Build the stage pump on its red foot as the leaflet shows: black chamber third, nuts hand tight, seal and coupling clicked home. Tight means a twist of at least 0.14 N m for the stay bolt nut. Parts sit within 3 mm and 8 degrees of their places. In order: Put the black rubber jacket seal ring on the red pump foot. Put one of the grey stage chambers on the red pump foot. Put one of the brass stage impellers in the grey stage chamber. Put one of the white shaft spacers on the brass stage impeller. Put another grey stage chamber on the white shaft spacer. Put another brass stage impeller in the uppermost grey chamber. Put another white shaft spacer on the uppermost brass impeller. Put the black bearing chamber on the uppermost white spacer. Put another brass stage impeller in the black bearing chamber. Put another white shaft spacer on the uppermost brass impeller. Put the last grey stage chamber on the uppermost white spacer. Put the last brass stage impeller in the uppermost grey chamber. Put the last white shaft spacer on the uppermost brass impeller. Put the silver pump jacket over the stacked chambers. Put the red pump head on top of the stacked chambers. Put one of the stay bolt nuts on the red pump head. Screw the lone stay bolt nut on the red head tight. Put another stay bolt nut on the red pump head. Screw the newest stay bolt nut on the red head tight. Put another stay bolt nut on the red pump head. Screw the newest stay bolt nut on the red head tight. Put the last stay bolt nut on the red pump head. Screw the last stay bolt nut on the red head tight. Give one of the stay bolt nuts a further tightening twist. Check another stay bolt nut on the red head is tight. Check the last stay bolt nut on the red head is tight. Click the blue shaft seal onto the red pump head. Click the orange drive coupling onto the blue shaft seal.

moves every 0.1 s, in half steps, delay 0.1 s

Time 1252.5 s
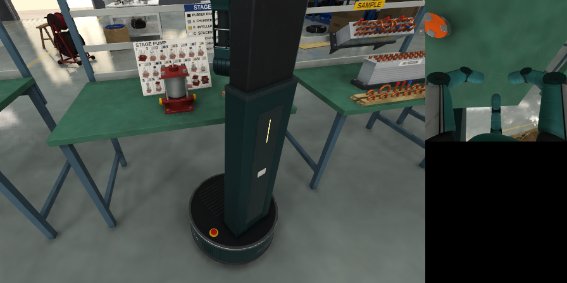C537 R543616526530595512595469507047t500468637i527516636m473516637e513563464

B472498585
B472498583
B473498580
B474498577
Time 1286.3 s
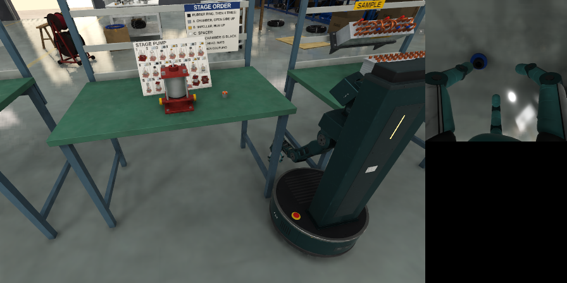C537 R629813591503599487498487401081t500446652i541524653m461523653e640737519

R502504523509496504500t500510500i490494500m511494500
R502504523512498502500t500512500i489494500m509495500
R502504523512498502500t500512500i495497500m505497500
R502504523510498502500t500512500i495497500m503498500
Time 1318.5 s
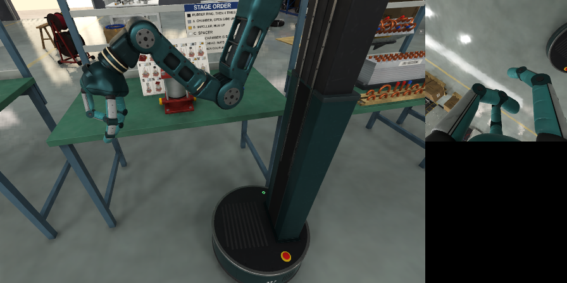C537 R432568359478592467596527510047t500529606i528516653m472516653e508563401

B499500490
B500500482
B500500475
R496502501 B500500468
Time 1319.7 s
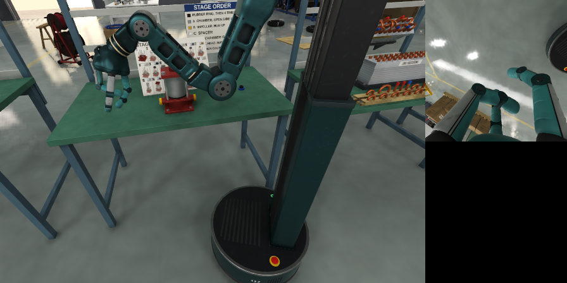C537 R421568400469592475594527480047t500529606i528516653m472516653e505563416

B500500421
B499500418
B499500415
B499500414
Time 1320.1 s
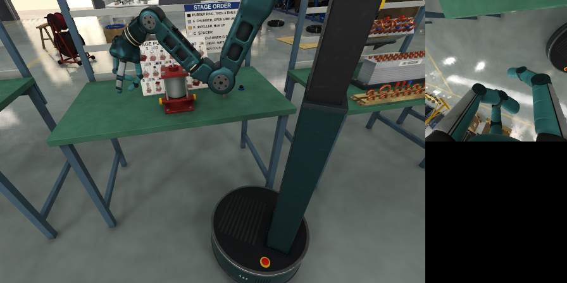C537 R421568432464592483587527459047t500529606i528516653m472516653e507563428

B500500414
B499500413
B499500413
B499500415
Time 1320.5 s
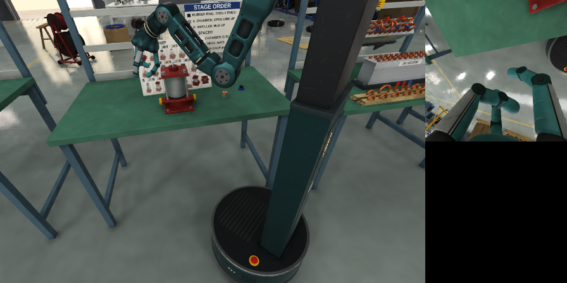C537 R430568465461592493574527438047t500529606i528516653m472516653e512563440

B500500417
B499500419
B499500421
B499500425
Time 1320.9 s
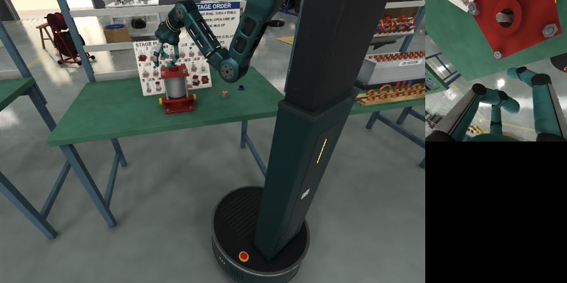C537 R446568495460592503557527422047t500529606i528516653m472516653e520563450

B500500429
B500500435
B499500441
R498500500 B499500447
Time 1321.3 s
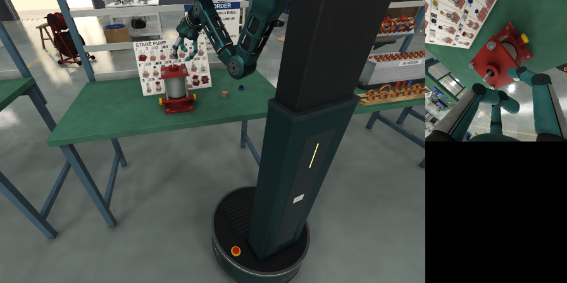C537 R465568516462592511539527412047t500529606i528516653m472516653e528563457

B500500452
B500500458
B499500466
R498500500 B499500473
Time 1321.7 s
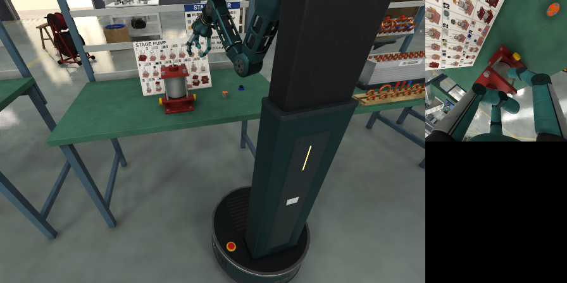C537 R481568528464592516526527407047t500529606i528516653m472516653e534563461

R498500498 B500500480
B500500487
R498500500
hold
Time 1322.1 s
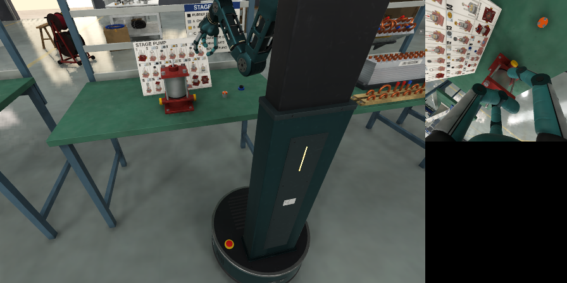C537 R488568532465592519520527406047t500529606i528516653m472516653e537563462

hold
hold
hold
R504502503497510506500
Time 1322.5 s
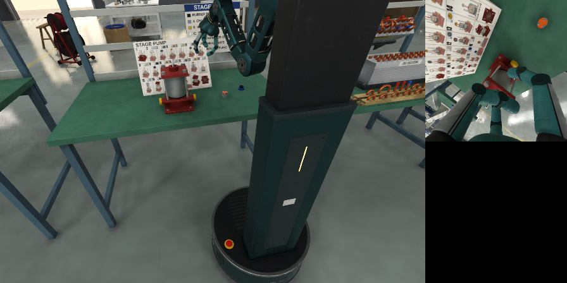C537 R488568532465592519520527406047t500529606i528516653m472516653e537563462

R509506506494524511500
R518512512486544520500
R524516515480560529500
R527518519477568534500
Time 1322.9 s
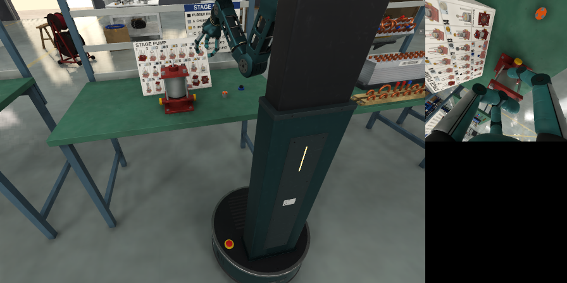C537 R490569534459589521495521402047t500529606i528516653m472516653e538563461

R527520519474572538500
R527520519470572539500
R527520519468570541500
R526518521467568543500
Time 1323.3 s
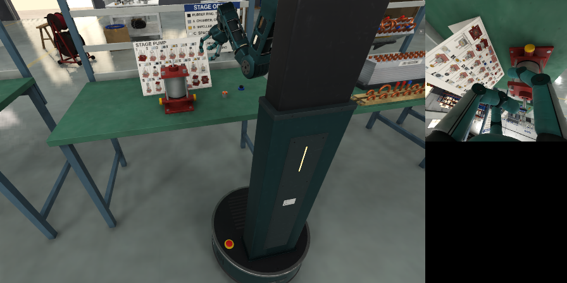C537 R496573538448580528445494417047t500529606i528516653m472516653e540564459

R527518519465568542500
R527518519464566542500
R527518519463564544500
R527518519461562545500
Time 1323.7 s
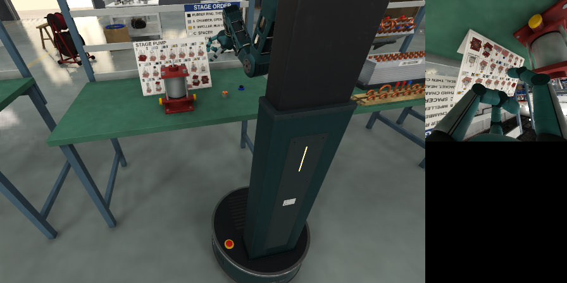C537 R501577542440570537421455458047t500529606i528516653m472516653e543564461

R525518517458560547500
R525516517456558549500
R525516517456558549500
R525514517454556548500
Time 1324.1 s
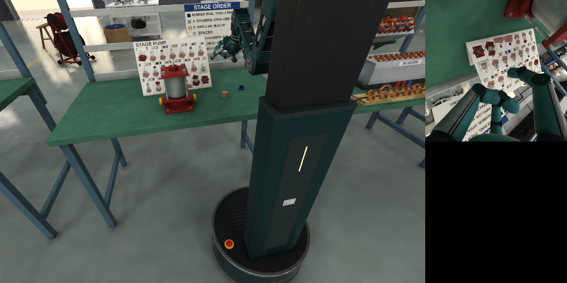C537 R507580546435560546436424509047t500529606i528516653m472516653e546563464

R525514517454552550500
R528512515452550550500
R528512513450550549500
R526510513448548549500
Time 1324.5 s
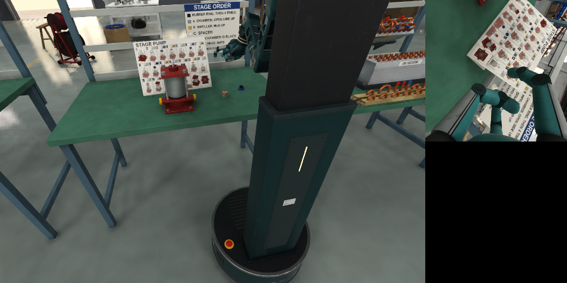C537 R512583549433553552479419554047t500529606i528516653m472516653e551562467

R526508513446546551500
R528504513446546551500
R530504512444544550500
R531502510442542548500
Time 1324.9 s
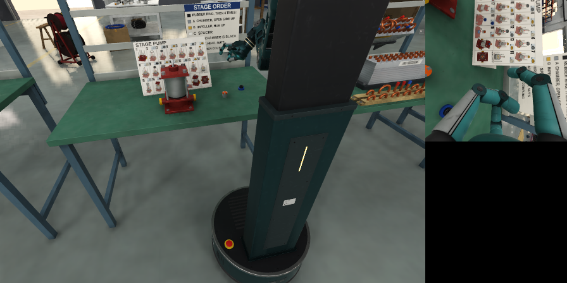C537 R518585552433549556529447580047t500529606i528516653m472516653e556561470

R531500510440540548500
R531500510440540548500
R533498510438540547500
R533498508438540545500
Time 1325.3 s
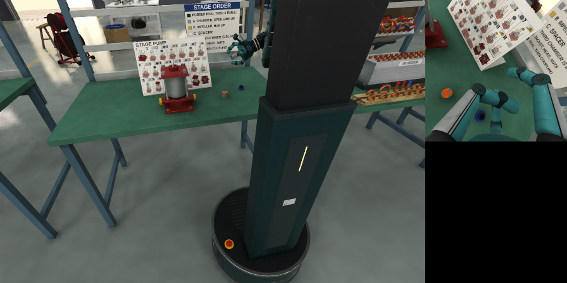C537 R524585554432549555563500578047t500529606i528516653m472516653e561560472

R533496508436538545500
R533498508436538545500
R535496509437540543500
R535498509435540541500
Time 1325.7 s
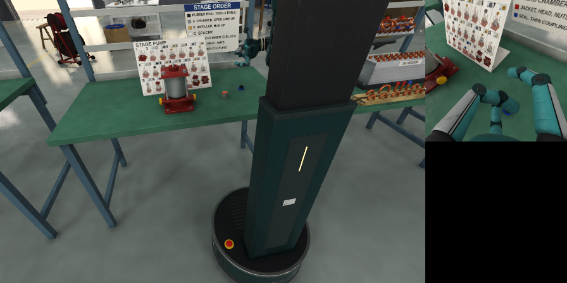C537 R532584556431551551572553545047t500529606i528516653m472516653e565559472

R535496509435538541500
R533496508438536539500
R531498506440534535500
R524498504454528528500
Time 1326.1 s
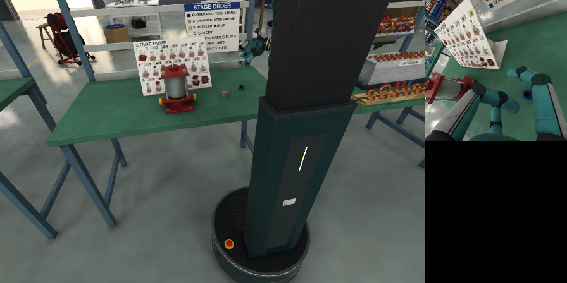C537 R539583558428553546557582495047t500529606i528516653m472516653e567560469

R516498503470518519500
R506500501486508508500
R502500500496504501500
hold
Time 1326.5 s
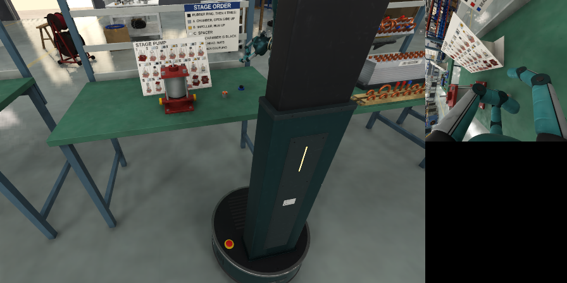C537 R542583558427553544545585473047t500529606i528516653m472516653e567561467

hold
hold
R498508500e500508500
R498520500e500520500
R500534500e500534502
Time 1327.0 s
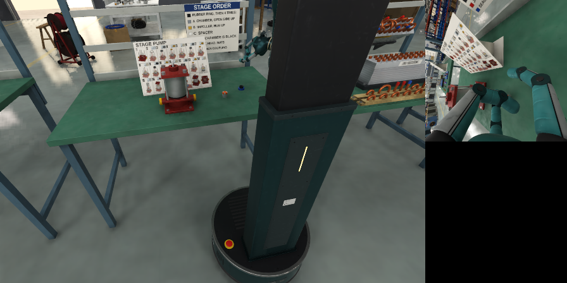C537 R542584558428553544545585472047t500529606i528516653m472516653e567562467

R500546500e502540502
R500554500e502542502
R500548500e502542502
R500542500e500542502
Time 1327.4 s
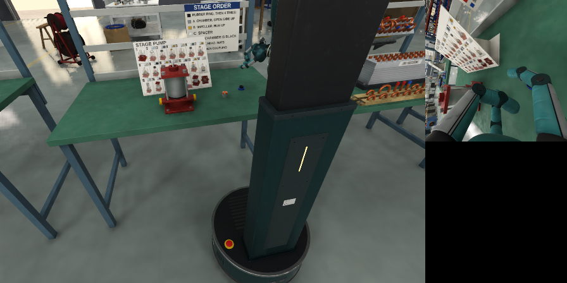C537 R542593558427553544545585472047t500529606i528516653m472516653e567569467

R500538500e500542500
R500540500e500542500
R500542500e500542502
R500542500e500542502
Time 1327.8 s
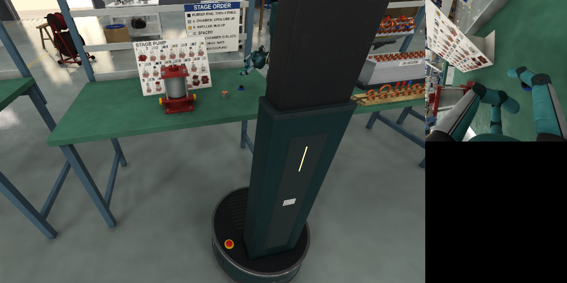C537 R542602558428553544545585473047t500529606i528516653m472516653e567578467

R500542500e500542502
R500542500e500542500
R500540500e500542500
R500532500e500542500
